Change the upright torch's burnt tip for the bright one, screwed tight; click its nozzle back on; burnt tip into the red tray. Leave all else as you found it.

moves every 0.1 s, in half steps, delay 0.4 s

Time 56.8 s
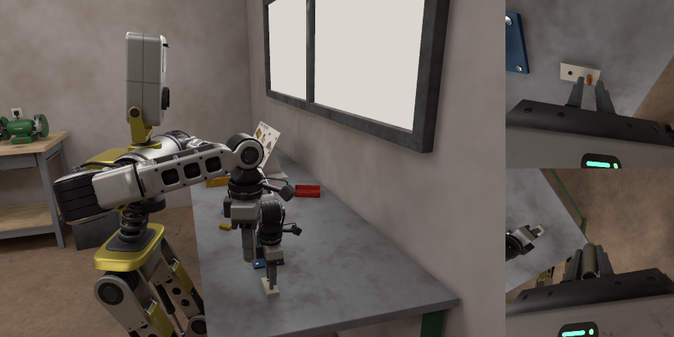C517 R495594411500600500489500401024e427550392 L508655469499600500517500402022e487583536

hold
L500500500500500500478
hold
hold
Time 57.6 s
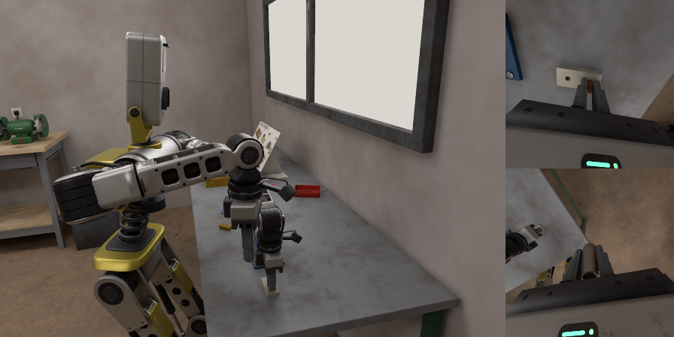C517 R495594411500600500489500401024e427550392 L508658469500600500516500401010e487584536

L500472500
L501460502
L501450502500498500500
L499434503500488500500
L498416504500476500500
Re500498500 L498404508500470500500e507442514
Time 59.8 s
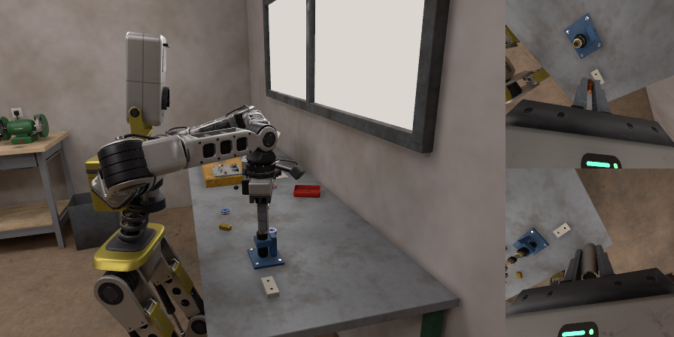C517 R505594446500600499489499401024e447538406 L504603506501600499589499455010e493550580

R501498504 L500500507
R500500500 L501500502501500502500
L500500500
hold
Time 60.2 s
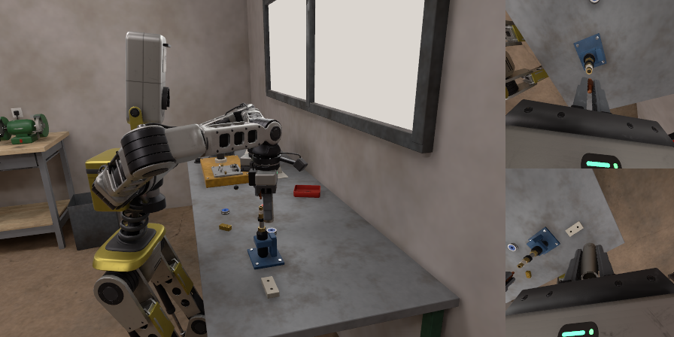C517 R507594456500600500489500401024e452536411 L503604516501600499594499466010e492550588

hold
hold
L500510500
L500520500
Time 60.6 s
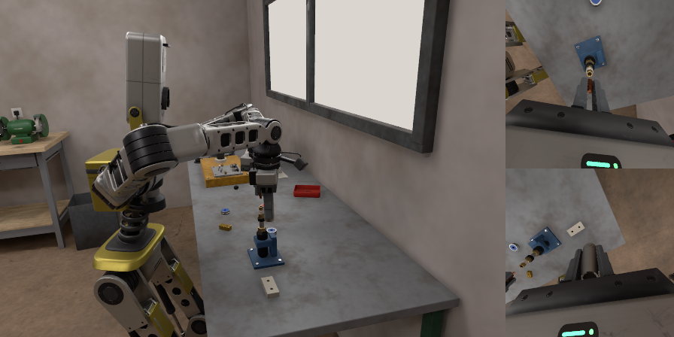C517 R508594457500600500489500401024e452536411 L503604517500600500594500466010e492551588

L500524500
L500522500
L500518500
L500512500
L498510501
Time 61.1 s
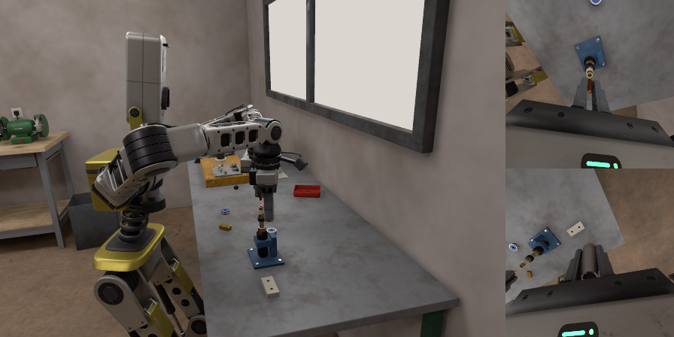C517 R508594457500600500489500401024e452536411 L503607517500600500594500466010e493552588

L498510501
L500512500
L500510500
L500506500
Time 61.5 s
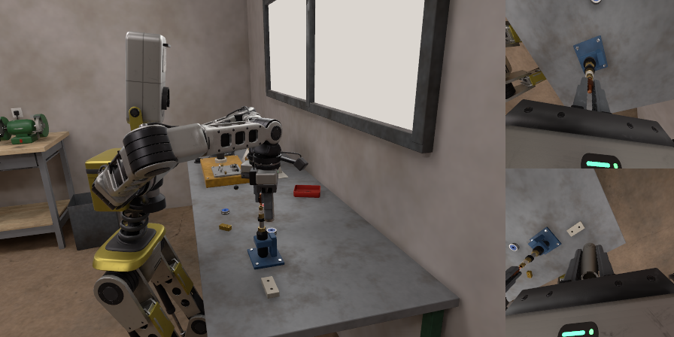C517 R508594457500600500489500401024e452536411 L503610517500600500594500466010e493554588

hold
hold
L500506500500502500500
L500506500500510500500
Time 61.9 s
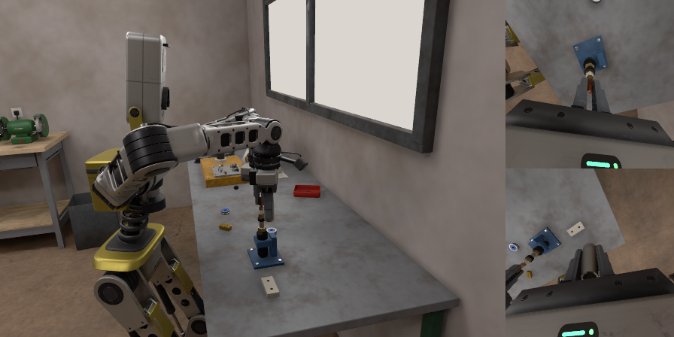C517 R507594457500600500489500401024e452536411 L503612517500600500594500466010e493555588

L500506500500542500500
L500506500500576500500e501506502
L500506500500596500500
L500506500500606500500
L500506500500608500500
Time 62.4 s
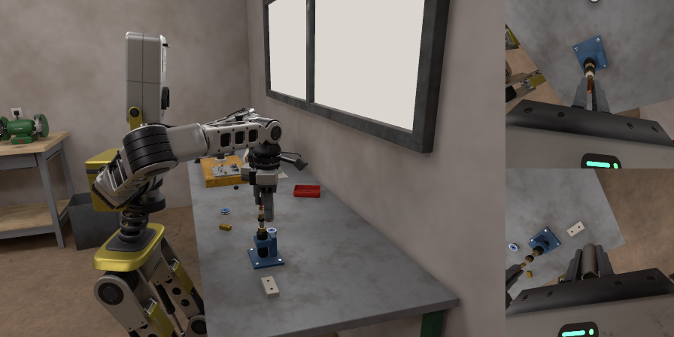C517 R507594457500600500489500401024e452536411 L503612517500600500588500453010e493555589

L500506500500610500500e502508499
L500506500500610500500
L500506500500608500500
L500506500500610500500
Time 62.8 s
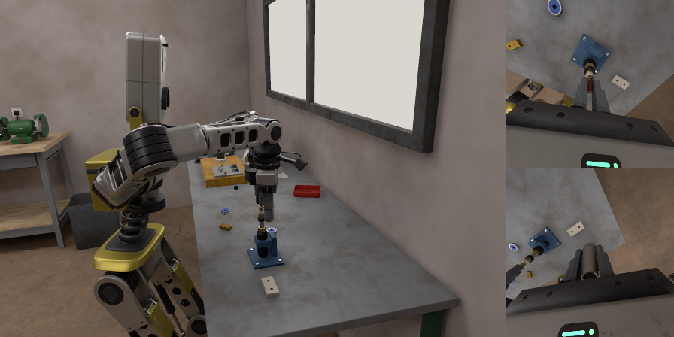C517 R507594457500600500489500401024e452536411 L503612517500600500531500405010e494558589

L500506500500610500500
L500506500500610500500e502508499
L500506500500610500500
R500500500 L500506500500610500500
